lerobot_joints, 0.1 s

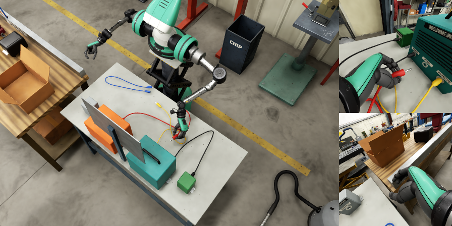R joints -38 49 43 137 32 -51 102, 444 -406 194, 71 41 -57, 50 -87 0, 32, tips 15 23 125, 24 70 125, 6 71 126, -10 40 66, -21 39 60. L joints 2 88 -14 110 31 -59 136, 512 500 106, 59 -12 -80, -17 -98 2, 15, tips 16 -31 124, 24 -61 125, 6 -62 125, -10 -43 56, -22 -42 51. Torso joints 289. Base. Camera 1182 1014 1936, -37 -32 -87, -64 77 -1
{"right_j1.pos": -37.8, "right_j2.pos": 49.1, "right_j3.pos": 42.8, "right_j4.pos": 136.9, "right_j5.pos": 32.2, "right_j6.pos": -50.8, "right_j7.pos": 102.3, "right_grip.pos": 34, "right_thumb_x.pos": 14.6, "right_thumb_y.pos": 23.1, "right_thumb_z.pos": 124.6, "right_index_x.pos": 23.6, "right_index_y.pos": 70.2, "right_index_z.pos": 125.1, "right_middle_x.pos": 6.5, "right_middle_y.pos": 70.8, "right_middle_z.pos": 125.5, "right_ring_x.pos": -10.0, "right_ring_y.pos": 40.2, "right_ring_z.pos": 66.1, "right_little_x.pos": -21.5, "right_little_y.pos": 39.0, "right_little_z.pos": 59.6, "left_j1.pos": 2.4, "left_j2.pos": 87.5, "left_j3.pos": -14.2, "left_j4.pos": 110.3, "left_j5.pos": 30.6, "left_j6.pos": -59.5, "left_j7.pos": 135.7, "left_grip.pos": 16, "left_thumb_x.pos": 15.8, "left_thumb_y.pos": -31.5, "left_thumb_z.pos": 124.2, "left_index_x.pos": 23.6, "left_index_y.pos": -61.3, "left_index_z.pos": 125.3, "left_middle_x.pos": 6.2, "left_middle_y.pos": -61.7, "left_middle_z.pos": 125.1, "left_ring_x.pos": -10.2, "left_ring_y.pos": -42.9, "left_ring_z.pos": 55.6, "left_little_x.pos": -22.0, "left_little_y.pos": -41.8, "left_little_z.pos": 50.8, "t1.pos": 289.5, "forward.pos": 0.0, "left.pos": 0.0, "turn_left.pos": 0.0}

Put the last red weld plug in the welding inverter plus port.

{"right_j1.pos": -37.8, "right_j2.pos": 49.1, "right_j3.pos": 42.8, "right_j4.pos": 136.9, "right_j5.pos": 32.2, "right_j6.pos": -50.7, "right_j7.pos": 102.3, "right_grip.pos": 33, "right_thumb_x.pos": 14.7, "right_thumb_y.pos": 23.1, "right_thumb_z.pos": 124.6, "right_index_x.pos": 23.4, "right_index_y.pos": 70.0, "right_index_z.pos": 125.1, "right_middle_x.pos": 6.5, "right_middle_y.pos": 70.8, "right_middle_z.pos": 125.5, "right_ring_x.pos": -10.1, "right_ring_y.pos": 40.5, "right_ring_z.pos": 65.6, "right_little_x.pos": -21.0, "right_little_y.pos": 39.1, "right_little_z.pos": 58.9, "left_j1.pos": 2.5, "left_j2.pos": 87.5, "left_j3.pos": -14.2, "left_j4.pos": 110.3, "left_j5.pos": 30.6, "left_j6.pos": -59.5, "left_j7.pos": 135.5, "left_grip.pos": 1, "left_thumb_x.pos": 16.9, "left_thumb_y.pos": -59.3, "left_thumb_z.pos": 113.3, "left_index_x.pos": 21.4, "left_index_y.pos": -47.2, "left_index_z.pos": 120.3, "left_middle_x.pos": 5.7, "left_middle_y.pos": -51.7, "left_middle_z.pos": 120.8, "left_ring_x.pos": -10.7, "left_ring_y.pos": -42.5, "left_ring_z.pos": 55.7, "left_little_x.pos": -21.3, "left_little_y.pos": -41.0, "left_little_z.pos": 51.7, "t1.pos": 289.5, "forward.pos": 0.0, "left.pos": 0.0, "turn_left.pos": 0.0}
